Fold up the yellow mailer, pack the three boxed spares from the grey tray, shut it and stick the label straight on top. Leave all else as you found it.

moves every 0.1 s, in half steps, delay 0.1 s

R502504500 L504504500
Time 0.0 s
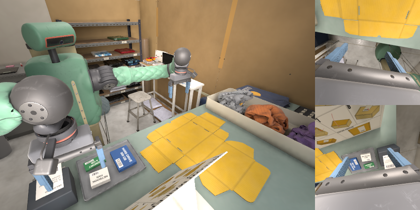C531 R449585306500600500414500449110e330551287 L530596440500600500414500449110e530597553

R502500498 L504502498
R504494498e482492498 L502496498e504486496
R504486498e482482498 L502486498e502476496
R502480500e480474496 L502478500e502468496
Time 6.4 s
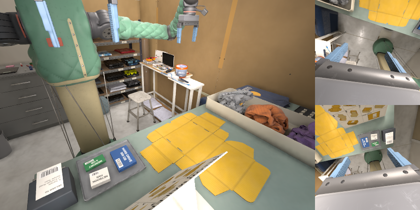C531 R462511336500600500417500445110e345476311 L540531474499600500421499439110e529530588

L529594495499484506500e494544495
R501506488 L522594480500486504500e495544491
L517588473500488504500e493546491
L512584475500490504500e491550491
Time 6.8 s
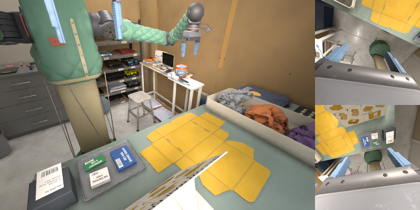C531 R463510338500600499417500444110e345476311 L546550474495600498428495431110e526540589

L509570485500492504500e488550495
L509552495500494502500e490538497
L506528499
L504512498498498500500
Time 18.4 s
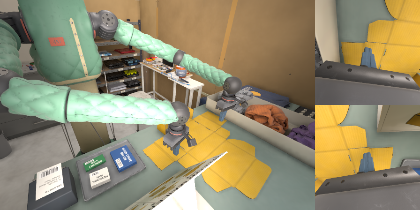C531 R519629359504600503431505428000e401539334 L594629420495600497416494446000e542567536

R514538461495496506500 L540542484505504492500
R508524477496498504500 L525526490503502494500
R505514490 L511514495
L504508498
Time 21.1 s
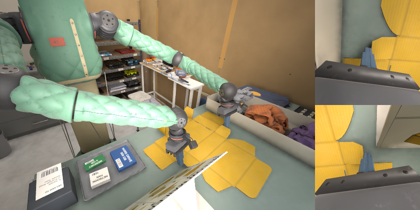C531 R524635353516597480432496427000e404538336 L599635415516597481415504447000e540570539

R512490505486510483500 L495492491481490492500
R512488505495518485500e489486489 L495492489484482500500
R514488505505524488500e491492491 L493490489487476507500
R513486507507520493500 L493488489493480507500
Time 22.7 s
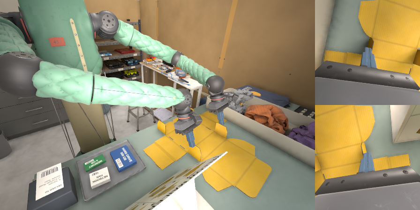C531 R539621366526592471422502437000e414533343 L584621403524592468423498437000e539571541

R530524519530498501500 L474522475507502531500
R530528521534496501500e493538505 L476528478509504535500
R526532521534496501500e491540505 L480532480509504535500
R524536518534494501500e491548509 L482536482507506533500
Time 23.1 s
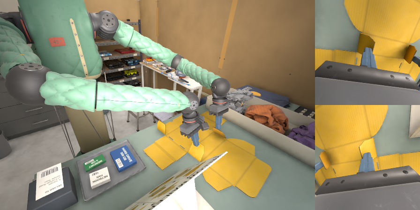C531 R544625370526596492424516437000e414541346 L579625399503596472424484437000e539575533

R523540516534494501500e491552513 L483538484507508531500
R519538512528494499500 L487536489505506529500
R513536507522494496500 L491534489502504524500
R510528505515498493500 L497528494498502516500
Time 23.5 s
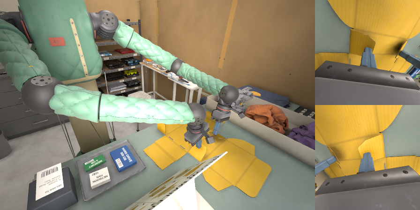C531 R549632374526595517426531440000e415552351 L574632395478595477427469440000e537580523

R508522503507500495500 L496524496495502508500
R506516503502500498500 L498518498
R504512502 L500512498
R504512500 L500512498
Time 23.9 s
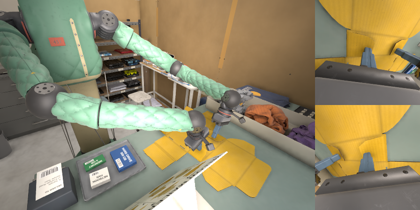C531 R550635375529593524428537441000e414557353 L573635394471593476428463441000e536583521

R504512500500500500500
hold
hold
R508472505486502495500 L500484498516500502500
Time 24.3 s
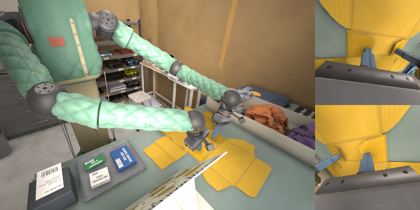C531 R550636375529593524428538441000e414557353 L573635394472593476428463441000e536583520

R511432507471504489510e485428450 L500458496530502499500
R499416512465506487507e481410444 L501440494536504497500e529458447
R478430518467508487516e475416445 L500440500537506495510
R451450527467506487500 L505444509537506495500
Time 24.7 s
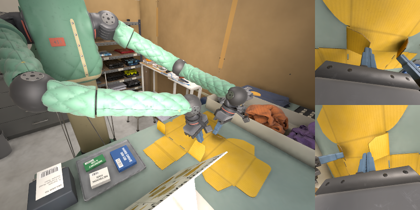C531 R549622377537593503429531437009e413546346 L573626394472596497426477436000e540578513

R430470533467506489518 L512454519536504497524e523456454
R422486541467506489500 L523464528536504499500e528444462
R423492547465506489504 L531476535536504501500e527440466
R427498551467508489500 L528492527533504509500e520450460
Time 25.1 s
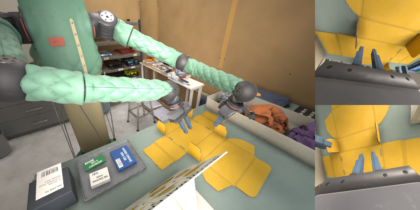C531 R534615385546586479428521434026e408533338 L576616399475594523424496435024e545568504

R428500555467508489500 L521500516530502519504e519442452
R431504554467506489503 L517506510526500523500e523426446
R437504548469506489504 L515508508524500520500e521416444
R443516545471506489500 L515510509524500520500e518414435
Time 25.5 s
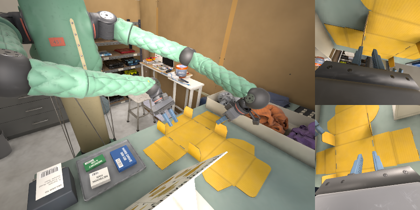C531 R518614396552574456427512433030e409529338 L580615402463583543423499436028e550555493

R456530538473506491500 L513512509524500518500e511422431
R465546531473506491500 L515518509521500516500e503440432
R473566532471506489500 L513534507513500511500e495474449
R482570522473506489500 L511550507507500507500e491504465
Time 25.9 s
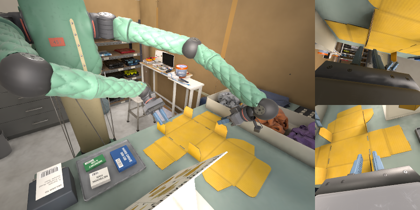C531 R508621405555558440425504434030e415533344 L582617404453569555423500436028e552539478

R493542513484504494500 L505560507e492510475
R500516504 L502552500e494502479
L500534500e499498490
L500524498
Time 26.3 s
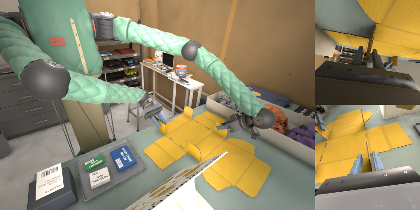C531 R506628407556550434423501436030e420539351 L583627405452567557424500436028e550541471

hold
L504508500
hold
hold
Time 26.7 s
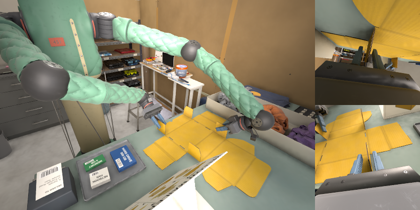C531 R506628407556550434423501436030e420539351 L583629405452567557423500436028e549542470

R500504500500500502492 L500506498500500500494
R498504498500500502470 L500506498500500500472
hold
L502504500
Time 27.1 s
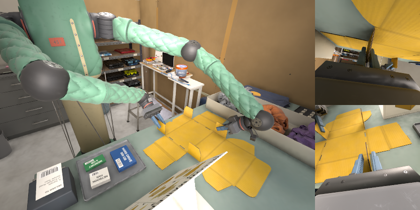C531 R506628407555550434423500436013e420539351 L582629405452567557423500436003e549542471

hold
hold
R507502495511500509500
R511498491522500520500
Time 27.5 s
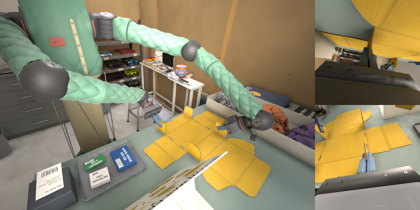C531 R506628407555551434424500436002e420539351 L582629405452567557423500436002e549542471

R511498487528500525500
R511498487528500525500e467490465 L502506498498500498500
R513500485530502525500e469488467 L500504502489500491500
R513500487530502525500e471488469 L497500508478500482500
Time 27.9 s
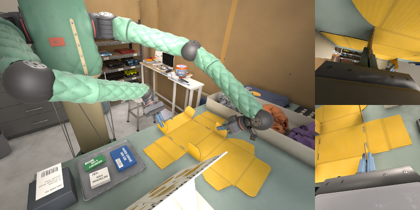C531 R508626404544572447424499435002e414538345 L582629405453569556424500435003e550541471

R513502487528500525500 L495500514472500477500
R513502487528500525500 L495500514470500477500
R515504485528502525500 L495502510470500477500
R513504485528502523500 L493504507472500477500
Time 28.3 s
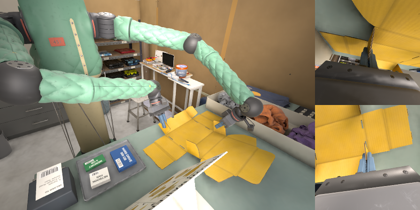C531 R510625402530589465424499435002e410537341 L580628408466585540424500435003e555535490

R513504485528502523500e481508486 L493504509470502477500
R513506485528502523500e487508491 L493506511470502477500
R515508487528502525500e488514495 L495506512470500477500
R515510487528502525500e488520497 L493508511472502477500
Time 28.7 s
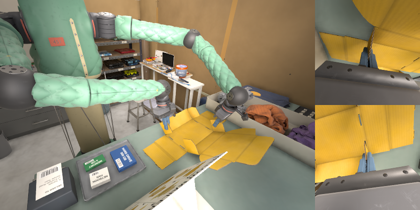C531 R512625399513598485424500435002e408540339 L578628410483597520424500435003e556531508

R513512487528500523500e494522501 L493510509472502477500
R513512485528500523500e496524504 L493510509470502477500
R513514487526502523500e503526510 L495512510472500477500
R513518487524502522500e501528512 L495514510472500477500
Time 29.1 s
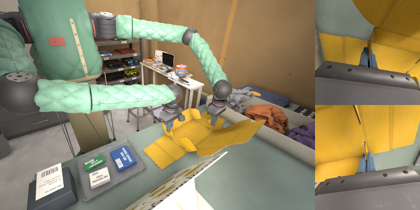C531 R514627397495600506424500435002e408545341 L577628412501600498424500435002e555528525

R515522485515502513500e503520510 L495514510472502475500
R516530483506502505500 L495516512472502477500
R518538482 L495516510472502477500
R518544480 L495518508472502477500
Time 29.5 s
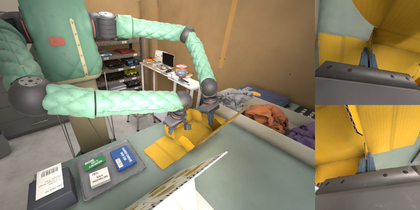C531 R516629394485597519424500435003e411550346 L575629414520595478424500435002e553527538

R514542483 L495518506472502477500
L496520504472502477500
R505528494492500495500 L496520504472502477500
L497520506476504480500
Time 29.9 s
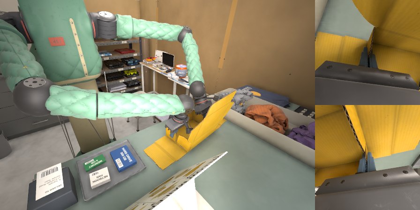C531 R518631392485597518423500436003e412551347 L574632415537583458424500435003e550528547

L498518504485504489500
L500514500494502497500
hold
hold
R504514500494500497514
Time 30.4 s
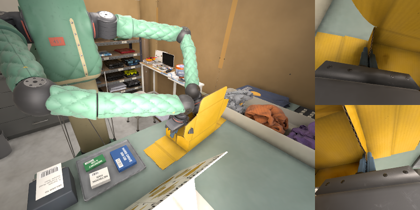C531 R518631392485597518424500435002e412551347 L573633416542576451424500435002e549529551

R506500499494500495517
R511462495493498493500
R509422485493496493497e486440462
R491426467493494493500
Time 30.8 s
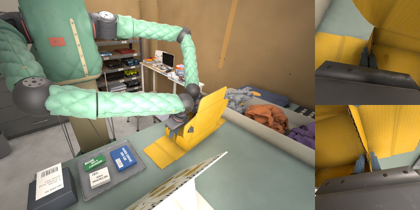C531 R519628392487598516424500435019e412550346 L573633416542576450423500436002e549529551

R467460447493494493494
R451490429493494493500
R440508418492494495497e416482432
R437520420494494495500e414482435
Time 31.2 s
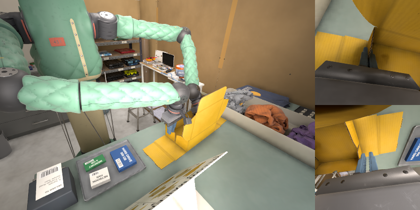C531 R513617381492599509427501432010e403541336 L573633416542576450423500436002e549529551

R437522420494494495495
R441532426492494495500
R444548430492494495500
R460564452494494495500
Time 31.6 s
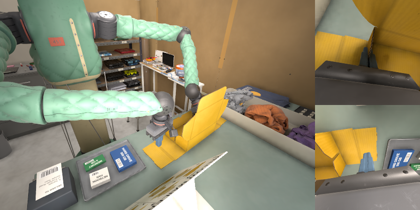C531 R499621364496600504430500428000e387539325 L573633416542576450423500436002e549529551

R478570474496494496500e461524486
R489560487496496496500e475518492
R495538491e479510492
R498520496
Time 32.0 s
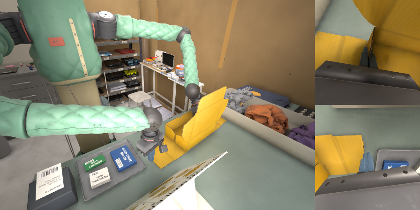C531 R492634357500600501433500425000e380545322 L573633416542576450423500436002e549529551

hold
hold
hold
R496514504
R491524509498502500500
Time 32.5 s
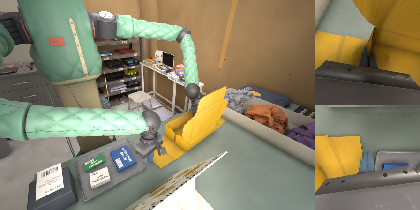C531 R491636356500600500433500425000e379545322 L573633416542576450423500436002e549529551

R497520510
R507508507500502500500
R513506507
R511504507
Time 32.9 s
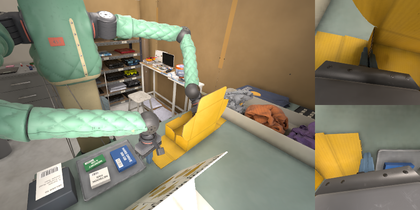C531 R490638358500600499432500426000e379547322 L573633416542576450423500436002e549529551

R508500505498500500500
R506496501494500495500
R506492501485500487500
R506490501478500480500e474472479
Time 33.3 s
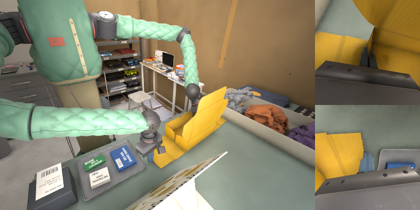C531 R491638359501600498432499427000e379547323 L573633416541576450423500436002e549529551

R504490502478498482500
R506494503481498484500
R506496501485500487500
R504496500485500487500
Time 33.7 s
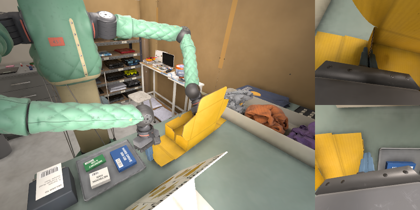C531 R491635359514597482432496427000e378543321 L573633416541576450423500436002e549529551

R504496500485500487500
R506496501485500487500
R506496501485500487500
R506496503487500487500
